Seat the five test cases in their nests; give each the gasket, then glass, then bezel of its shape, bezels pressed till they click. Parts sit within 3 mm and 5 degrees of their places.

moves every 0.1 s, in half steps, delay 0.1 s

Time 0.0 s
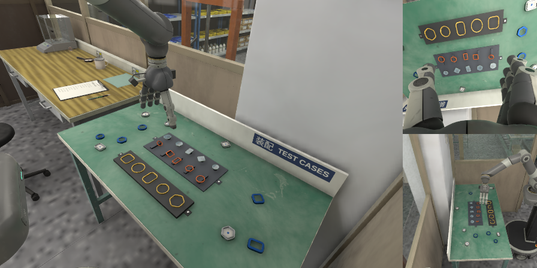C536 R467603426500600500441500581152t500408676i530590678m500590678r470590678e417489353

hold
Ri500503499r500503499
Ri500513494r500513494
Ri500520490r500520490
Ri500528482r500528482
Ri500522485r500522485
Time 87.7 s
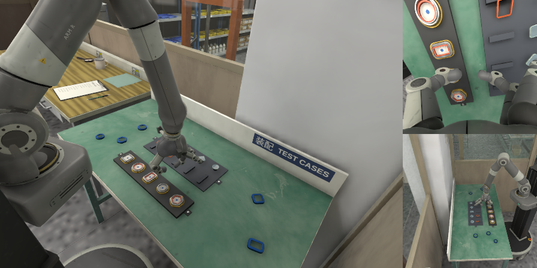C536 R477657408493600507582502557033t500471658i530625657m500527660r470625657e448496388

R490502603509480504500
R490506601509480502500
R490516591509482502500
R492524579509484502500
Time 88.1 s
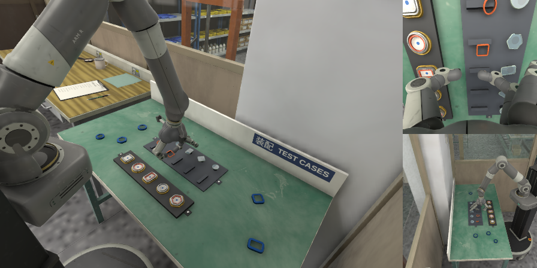C536 R474658431489599511572501569033t500471658i530625657m500527660r470625657e447500396

R496530554506490501500
R498532531506494501500
R499520514
hold
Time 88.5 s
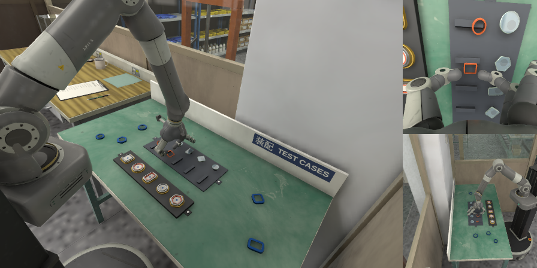C536 R473665442486598514567499574033t500471658i530625657m500527660r470625657e451508401

hold
hold
R500506500
R498514500
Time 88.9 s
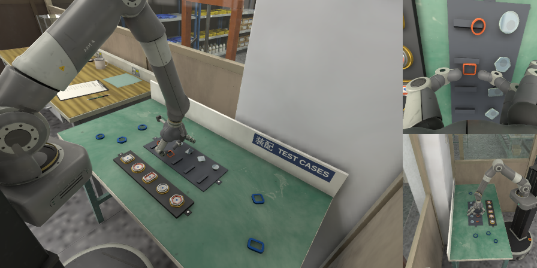C536 R473665442486598515567498574033t500471658i530625657m500527660r470625657e451508401

R496518503
R496516503
R498512500
R500506500
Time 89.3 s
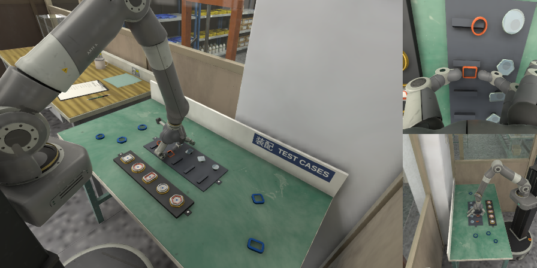C536 R472668442486598515567498574033t500471658i530625657m500527660r470625657e453511402

hold
hold
Rt500506500m500495500
hold
Rt500502500m500498500
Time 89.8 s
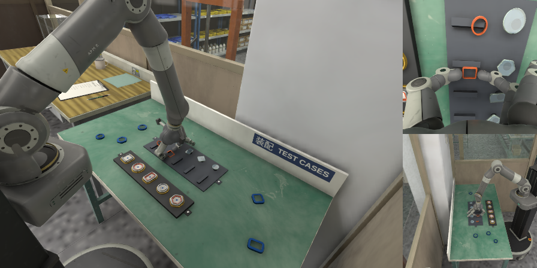C536 R472669442486598515567498574026t500474658i530625657m500524660r470625657e453511402

Rt500502499i500498502m500498499r500497503
Rt500502499i500495504m500498498r500493506
Ri500493506r500493506
Ri500494505m500497499r500493506
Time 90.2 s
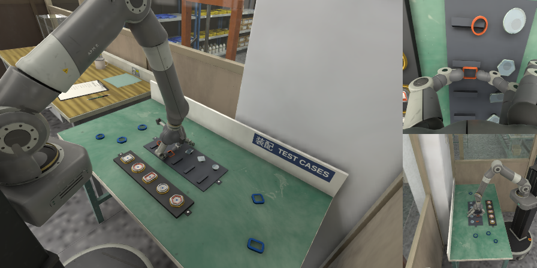C536 R472669442486598515567498574025t500475658i530621660m500523660r470621660e453511402

Ri500493505r500493505
hold
Ri500495504r500497502
Rt500502499i500494504r500495503
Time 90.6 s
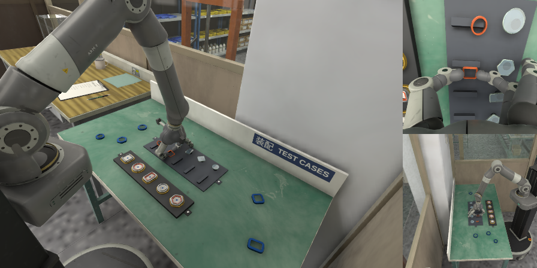C536 R473669442487598515567498574025t500475658i530614666m500523660r470615665e453511402

Ri500495503r500494504
Ri500499501
R500498498i500498501r500494504
R500494498
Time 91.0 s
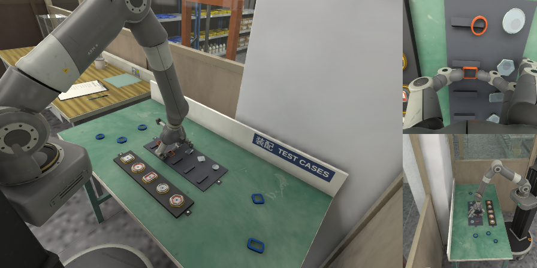C536 R473669442487598515567498574025t500475658i530611668m500523660r470614666e453511402

R502488498i500501499
R502482498i500499500
R504480497
R504478497
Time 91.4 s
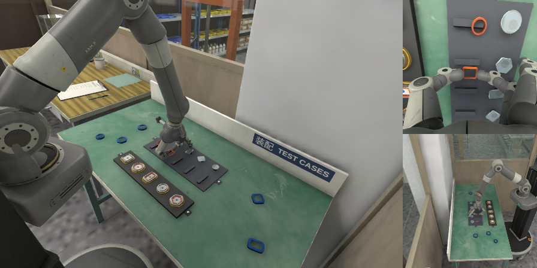C536 R473665442487598515567498574025t500475658i530609669m500523660r470609669e452509401

R502482498
hold
R500500500
hold
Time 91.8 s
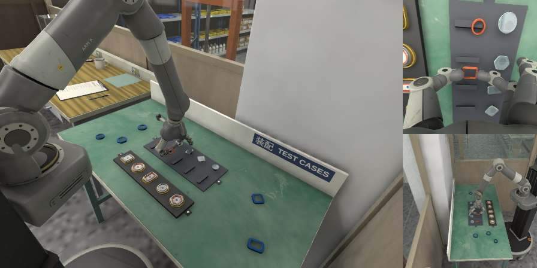C536 R473663441486598515567498574025t500475658i530607670m500523660r470609669e451507400

hold
R485494497498500498500
R466488492495500497500
R441480488493500493500
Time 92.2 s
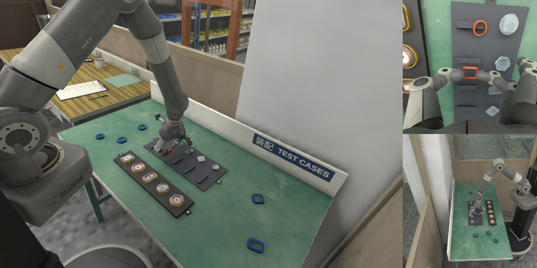C536 R471662441487598514567499574025t500475658i530607670m500523660r470609669e449506400

R420476484490498492500
R407478480490498490500
R403484479490498488500
R400492478488498488500
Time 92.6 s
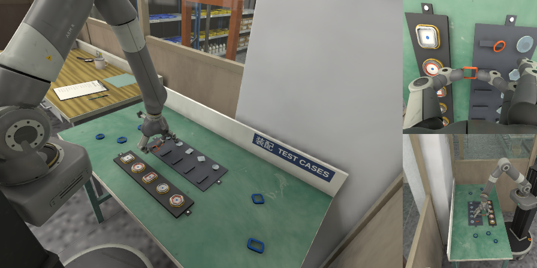C536 R453657437494600507566498575025t500475658i530607670m500523660r470609669e434498402

R400500478488498490500e402488522
R407510480488498490500e413498522
R421516482490500492500e419508525
R443520486493500495500
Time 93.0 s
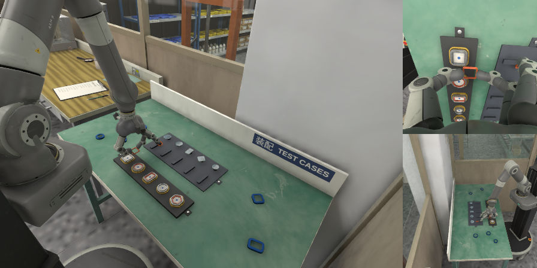C536 R432658432502600499565499576025t500475658i530607670m500523660r470609669e413495407

R466520492495498497500
R485514497
hold
hold
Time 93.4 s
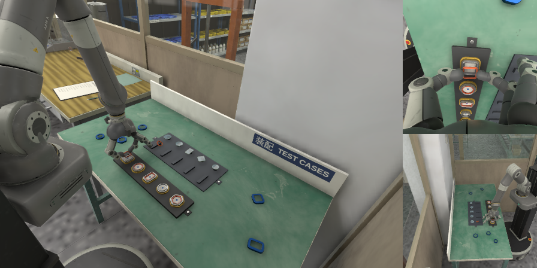C536 R426661430505600496565500576025t500475658i530607670m500523660r470609669e404498411

hold
R500506500
R500512500
R500516500
R500516500m500498499
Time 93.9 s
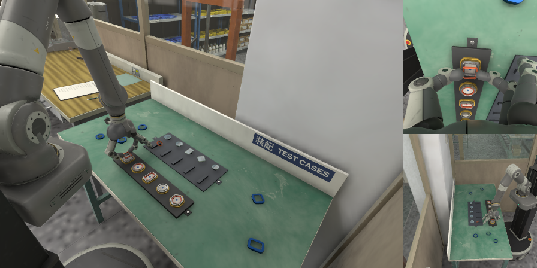C536 R426663430504600496565500576025t500475658i530607670m500523660r470609669e404499412

R502510498t500501500m500499500
R502506500t500499500m500501500
R500502500t500497500m500502500
Rt500496500m500504500
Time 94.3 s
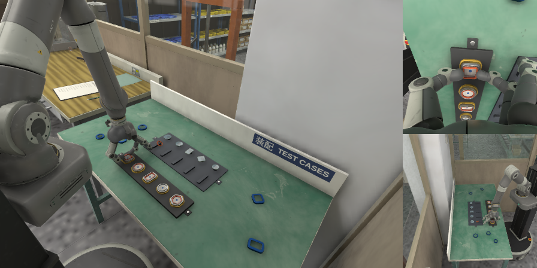C536 R426666430504600496565500576025t500475658i530607670m500524660r470609669e406501414

Ri500501499m500503500r500501499
Ri500504498r500504498
hold
Ri500503498
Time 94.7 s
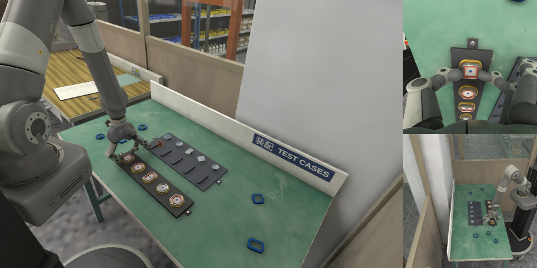C536 R426665430504600496565500576031t500472658i530608669m500526660r470610668e406501414

hold
hold
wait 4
R500492500
R500484502
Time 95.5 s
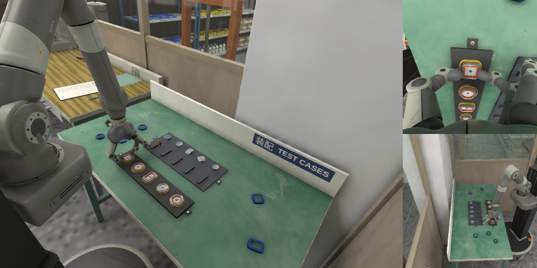C536 R426665430504600496565500576032t500472658i530611667m500527660r470613667e406501414

R507474505501496504500i500507496r500506495
R514466510501490508500i500509494r500508493
R526468520502484512500i500510492r500509492
R534476528503478516500i500506495r500507494
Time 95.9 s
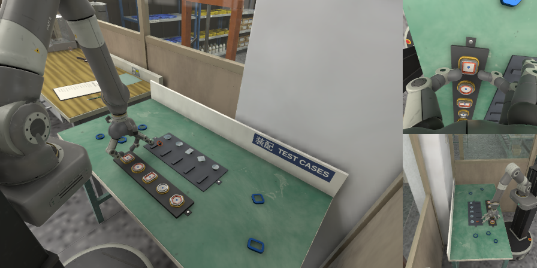C536 R427660431502600497562501578032t500471658i530618663m500527660r470616664e408497409

R541488533506474519500r500505496
R545498536508472521500
R547500536510472521500i500504497
R545500536510472521500
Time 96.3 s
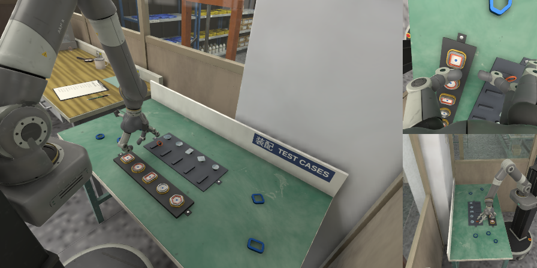C536 R437657439487599500543505590032t500471658i530623659m500527660r470624657e430498404

R543500535512472520500
R545502536513474518500
R545502536513474518500
R543502537514474520500r500501500
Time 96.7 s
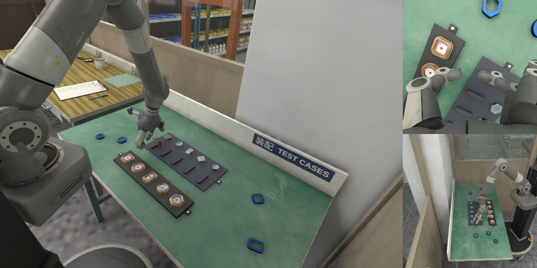C536 R445657447474596504524503597032t500471658i530623658m500527660r470624657e443503402

R543504535516474519500
R545506534517474517500
R540516531517478515500
R533526526515482514500
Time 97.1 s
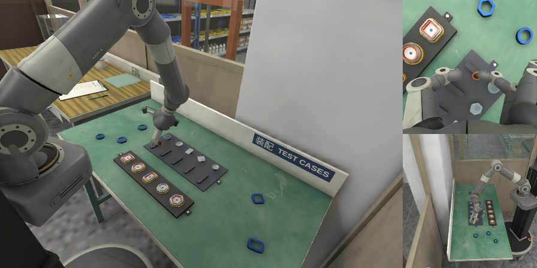C536 R456658456458590508501492600032t500471658i530623658m500527660r470624657e462516399

R522532518510488510500
R512532512507494507500
R505520505
hold
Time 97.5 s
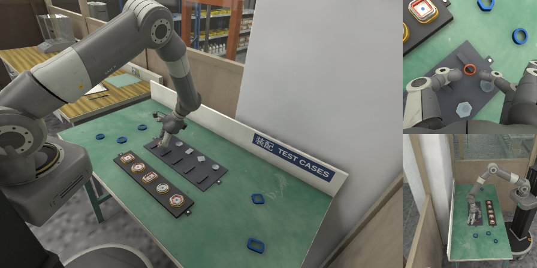C536 R460664459451587510494485599032t500471658i530623658m500527660r470624658e468525399

hold
hold
R498506500
R494512501
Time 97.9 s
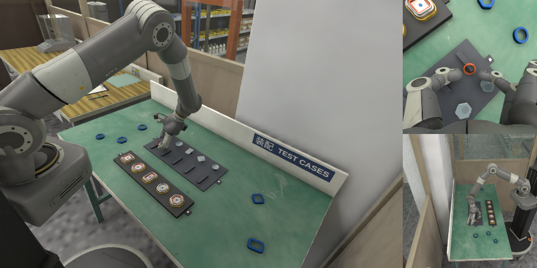C536 R460664460451586510494485599032t500471658i530623658m500527660r470624658e468526399

R490514502500498500500
R490514502
R494512501
hold
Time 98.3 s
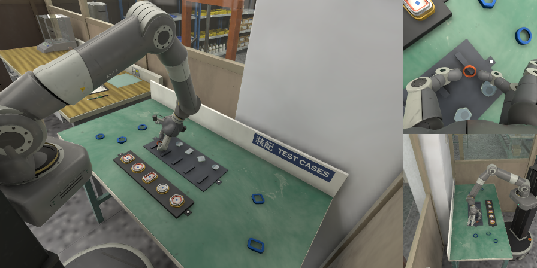C536 R458668460451586510493485599032t500471658i530623658m500527660r470624658e469528401

R498502500
Rt500504500m500496500
Rt500505500m500495500
Rm500495500
